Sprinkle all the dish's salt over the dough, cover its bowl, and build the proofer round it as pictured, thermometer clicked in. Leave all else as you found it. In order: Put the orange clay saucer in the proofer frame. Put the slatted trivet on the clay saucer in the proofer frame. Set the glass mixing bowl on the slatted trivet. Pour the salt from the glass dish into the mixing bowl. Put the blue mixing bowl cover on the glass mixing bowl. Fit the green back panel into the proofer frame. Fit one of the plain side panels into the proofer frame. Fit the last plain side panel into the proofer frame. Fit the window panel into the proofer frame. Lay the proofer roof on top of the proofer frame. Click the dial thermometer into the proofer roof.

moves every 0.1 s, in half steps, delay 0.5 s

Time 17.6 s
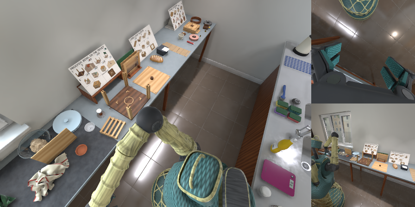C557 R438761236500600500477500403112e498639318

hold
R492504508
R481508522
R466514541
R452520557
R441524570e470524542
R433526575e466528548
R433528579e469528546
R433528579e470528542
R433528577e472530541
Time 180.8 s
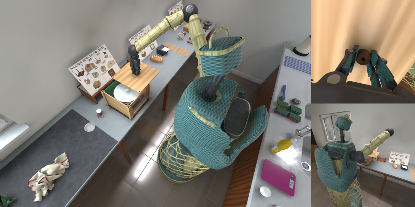C557 R458735484500600500584500446033e556619515

R471510458e462510479
R486504480
R497500495
hold
hold
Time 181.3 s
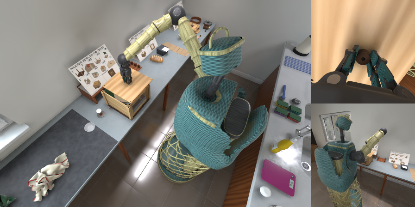C557 R442739461500600500584500446033e535620502

R498510500500500498500
R498524501501500496500
R500528502
R500520500
R500516498
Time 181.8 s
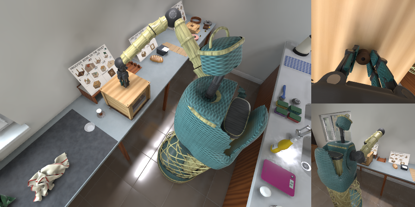C557 R439741458500600500584500446033e533621501

R500516498
R500510498
hold
hold
R500496500
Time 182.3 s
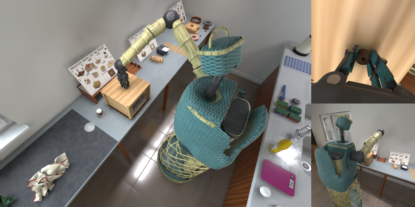C557 R438747458502600500584499446033e529624501

hold
hold
hold
R500500498500500500518
hold
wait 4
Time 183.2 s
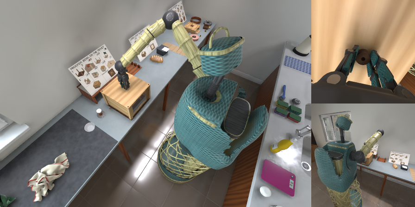C557 R438749458501600500584499446033e529624500

R500478500
R499458498500500500503
R483448486
R462452471500500500506e483492478
R434472456e455508465
R414494445500500500505e433522452
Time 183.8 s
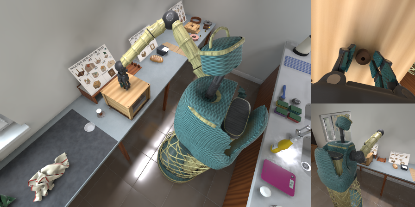C557 R438747458501600500584499446052e529623500

R407506440e423528443
R410508438500500502505e425534444
R411510440e427538442
R411512442500500502506e430542439
R409514440e431544435
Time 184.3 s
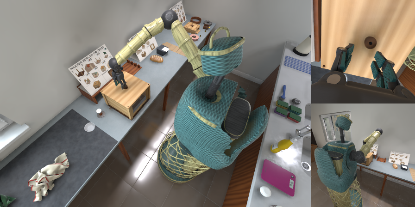C557 R426738449502600500584499446065e522623493

R411520442e437548436
R420538447e438556439
R434558456e445564446
R446578465501500504500e451570456
R455592471e456574461
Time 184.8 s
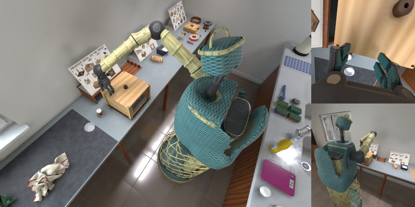C557 R401741433502600500584498446076e502634476

R459598474e458580461
R461600475501500502503e462584460
R462596477501500502503
R466588480
R473568483
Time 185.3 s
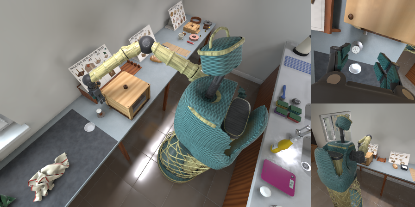C557 R384757422501600500584499446076e487652462

R482546488
R493522496
hold
R500500502
hold
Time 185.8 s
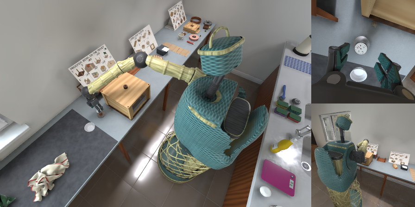C557 R375781415501600500584499446079e478673451

R501502502
R507508514
R511514525
R507526522
R504538509
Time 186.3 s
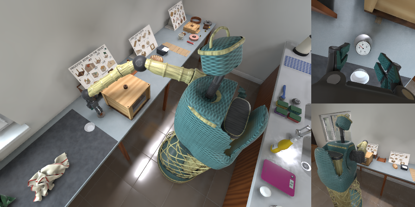C557 R374784415500600500584500446079e477676449

R502542500e496532499
R500532500e498526500
R502518500e500516502
Re500502500
R500500500
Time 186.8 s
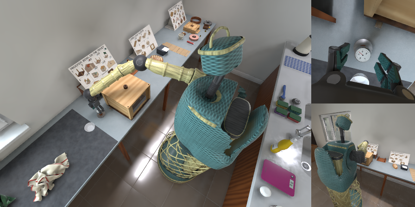C557 R375789419500600500584500446079e478678452

R500500500500500500460
R500500500500500500460
R500498500500500500460
hold
R500500498500500500460
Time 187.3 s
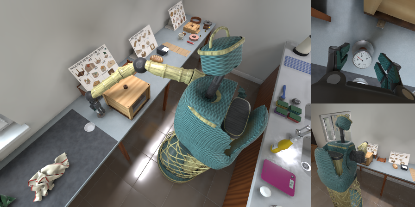C557 R375794419500600500584500446079e478682452

R500500500500500500474
hold
hold
hold
hold
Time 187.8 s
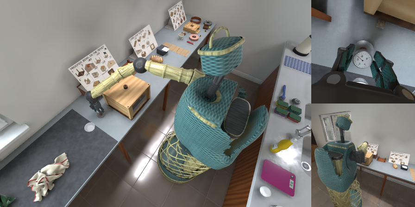C557 R375794419500600500584500446048e478682452

R500476500
R500450500
R502428500
R506420501e511446515
R511408507e519436525
R520402513e525428533
R529398517
R532392520
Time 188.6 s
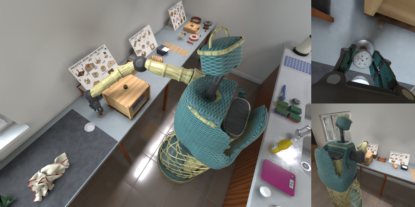C557 R375787419500600500584500446047e479675453

R534392520
R534392520e541424534
R534394520e542430532
R534394520e543432528
R534392520e544434524
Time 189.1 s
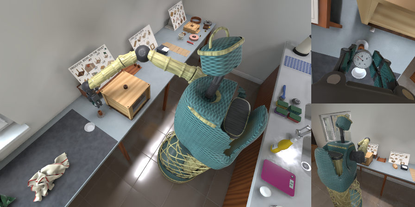C557 R380762422499600501584501446047e486654461

R536396521e548438525
R551414530
R566436542
R582462552
R594482557e576460569
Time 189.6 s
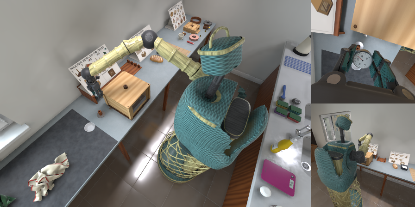C557 R389733428499600501584501446047e497634469

R595492559e580470572
R597494559
R596502557499502498500
R592514554
R574546546e550506551
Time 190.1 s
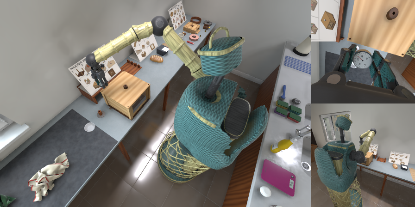C557 R406716438499600501584501446047e515619482

R552572534e524522540
R534572522
R524550514
R513522505
R506504501
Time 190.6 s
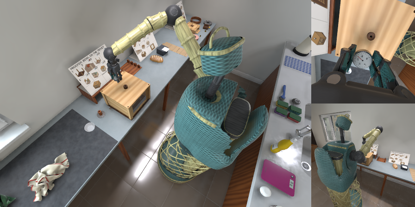C557 R431717453499600500584501445047e535613497

hold
hold
R501508502501500502500
R505518503503500503500
R503520503
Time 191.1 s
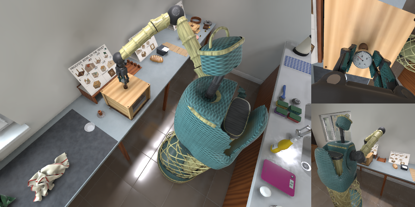C557 R439730458500600500584500445047e536617501

R500518502
R498520500
R500524498e493514504
R500528498e490516506
R500528500
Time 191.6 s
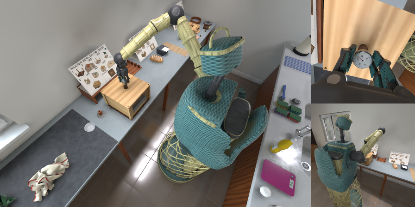C557 R439733458499600502584502445047e536617501

R500516500
hold
hold
R500498500
hold
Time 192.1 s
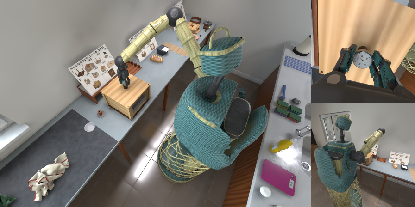C557 R439739458499600502584502445047e533620501

R500506500
R500514500
R500520498
R500520500
R500518500
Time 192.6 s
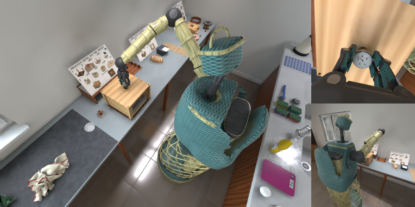C557 R439740459499600502584502445047e533620501

R500514500
R500512498
R500516498
R500518500500500500500
R500518500
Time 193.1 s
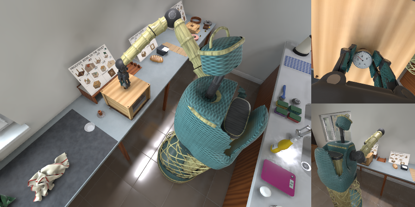C557 R439745459499600502584502445047e531622501

hold
hold
R500514500502500500504
R500510500502500500510
R500506500502500500504
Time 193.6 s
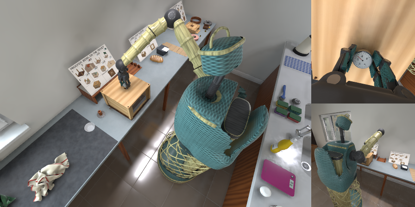C557 R439745459498600501584502445047e531622501

R500492500
R502490499500500500500
hold
hold
hold
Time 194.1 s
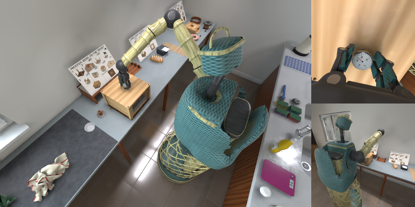C557 R439747459498600502584502445054e531622501

hold
hold
R500500500500500500523
Re503506507
hold
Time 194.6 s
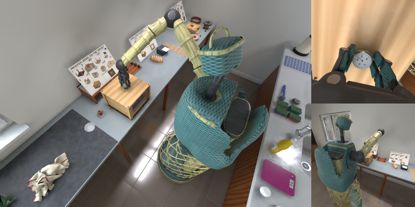C557 R439746459498600502583502445052e531622501

hold
hold
hold
hold
hold
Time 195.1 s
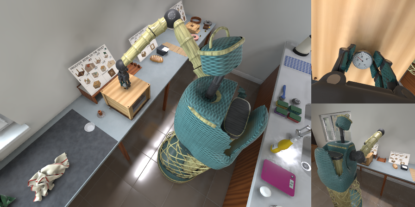C557 R439746459499600502584502445052e531622502

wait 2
R500474498
R502450499500500500503
R512434491
R529434480500500500505e537464498
R546440468e544460498
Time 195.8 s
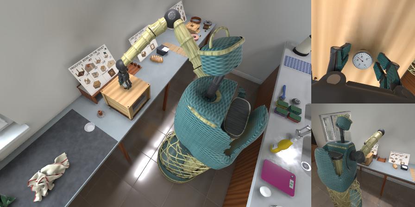C557 R439746459498600502583502445075e531622502

R558448460500500500505e546458496
R564452455e545458492
R561456457e543462493
R551464465e534472494
R534474475
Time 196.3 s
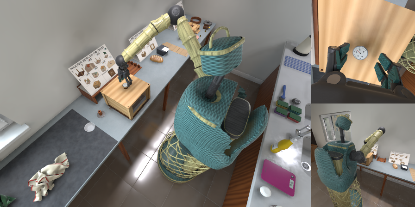C557 R443732456498600502583503445082e540613501

R517488488
R505498495499500498503
hold
hold
hold
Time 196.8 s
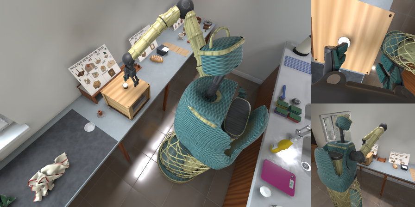C557 R459720446497600502583503445088e551604499

hold
hold
hold
hold
hold
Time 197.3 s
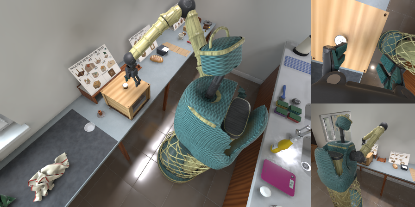C557 R460720445498600501584502445091e551604499

hold
hold
hold
hold
hold
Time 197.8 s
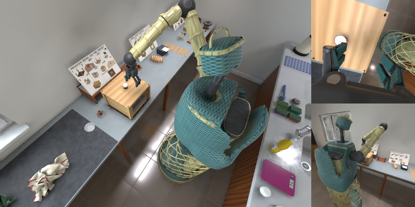C557 R460720445498600501583502445091e551604499

hold
hold
hold
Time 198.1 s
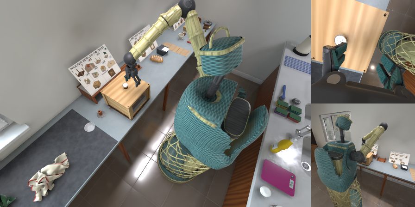C557 R460720445498600501583502445091e551604499

R500498500
done
